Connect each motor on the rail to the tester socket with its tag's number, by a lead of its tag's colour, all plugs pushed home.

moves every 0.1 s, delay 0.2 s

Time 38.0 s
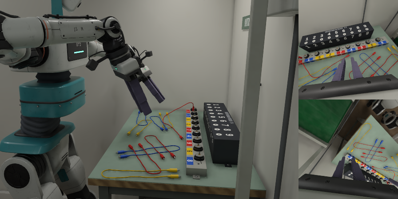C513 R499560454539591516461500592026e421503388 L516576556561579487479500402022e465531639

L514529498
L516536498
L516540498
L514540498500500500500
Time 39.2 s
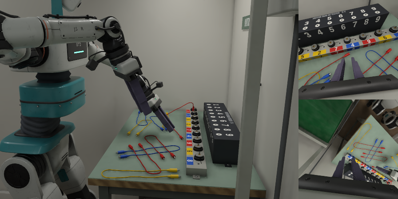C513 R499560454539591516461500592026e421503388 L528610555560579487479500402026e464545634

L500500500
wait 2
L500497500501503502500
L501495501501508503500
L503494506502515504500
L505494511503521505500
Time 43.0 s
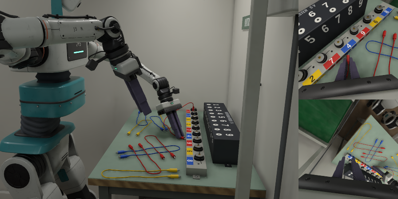C513 R499560454539590516461500592026e421503388 L538619554535588468432500426011e469538633

L505483503493482503500
L507477506490472503500
L511474510486464504500
L512475512483460505500
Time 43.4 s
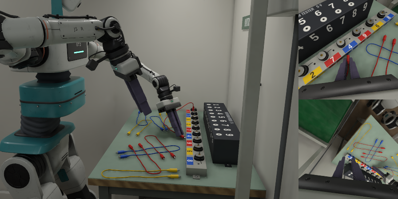C513 R499560454539590516461500592026e421503388 L538615555536587468443493418011e468538634

L513475513481460505500
L513476515480460505500
L513478516479461505500
L514479516477462505500
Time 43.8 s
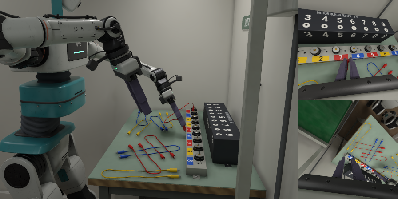C513 R499560454539590516461500592026e421503388 L543603561549582471504465406011e463538639

L516480516476462504500e493500506
L517482518475462504500
L518483518474464503500
L518484519473464503500
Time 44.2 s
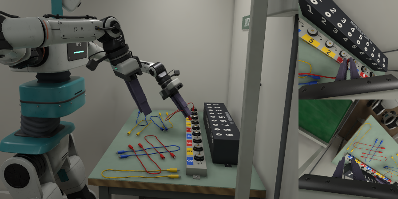C513 R499560454539591516461500592026e421503388 L550593568560576475554439442011e460538641

L518485519472465503500
L519486519471466502500
L521487519470467501500
L521489519470467501500
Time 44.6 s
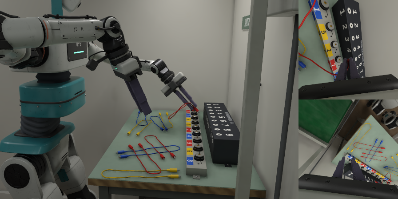C513 R499560454539590516461500592026e421503388 L558586577569570479572431506011e457541642

L522491519469469500500
L522494518469470499500
L521497516470473499500
L520500513473477499500
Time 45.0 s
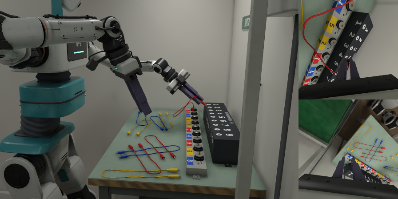C513 R499560454539590516461500592026e421503388 L568582585577561484554449568011e455547641

L518504510476481499500
L515507506480484499500
L511507503484487499500
L507507501487490499500
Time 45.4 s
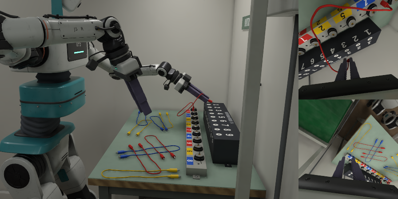C513 R499560454539591516461500592026e421503388 L576583591583555488526483595011e455555636

L504505500492493499500
L502503500495496499500
L502501500
hold
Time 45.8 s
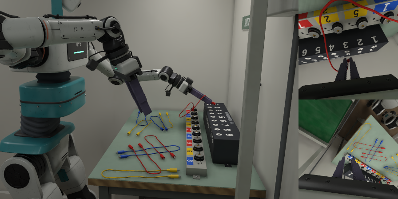C513 R499560454539591516461500592026e421503388 L579585591585552490512499599011e455559632

L500500500
hold
hold
L495497499498499501500
L489494498494498502500
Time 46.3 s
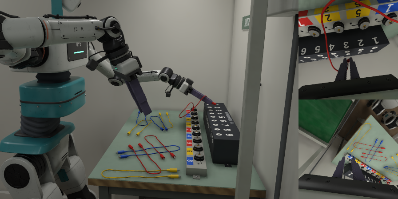C513 R499560454539591516461500592026e421503388 L579586591585551490511500599011e455559632

L481494495485495505500e490498509
L476495490476492508500e487501508
L471499484469489511500e486506504
L468502481466487514500
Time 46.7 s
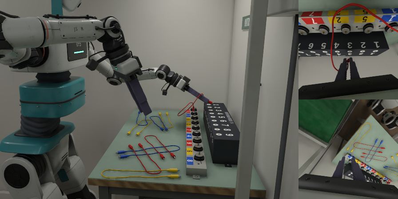C513 R499560454539590516461500592026e421503388 L573583590583554486505517598011e452559634

L468505479465485516500
L468507477465485517500
L469509477467484518500
L470511477468484520500
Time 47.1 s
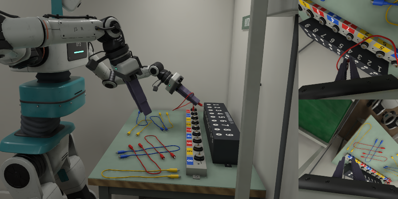C513 R499560454539591516461500592026e421503388 L557585579574561471473566570011e444565634

L471513477469483521500
L471515477470483522500
L472517477471483524500
L473518477473482525500
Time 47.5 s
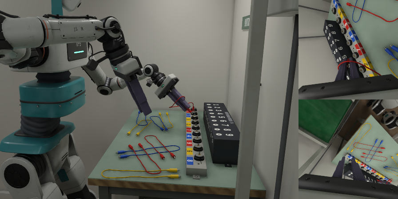C513 R499560454539591516461500592026e421503388 L546590571565565460442576529011e439572629

L474521478474482526500
L476524480475482526500e487515481
L478526479477483526500
L479525477480484526500
